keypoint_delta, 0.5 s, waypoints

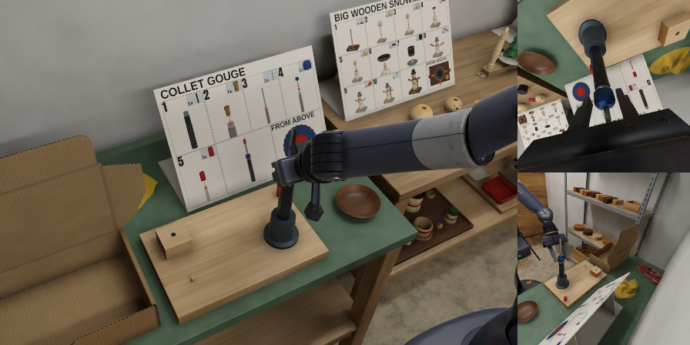R 94 725 702, -21 78 58, -93 1 -36, 45. Camera 959, 3 72 69, 100 -4 0

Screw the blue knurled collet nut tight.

R535500528401501472451499410
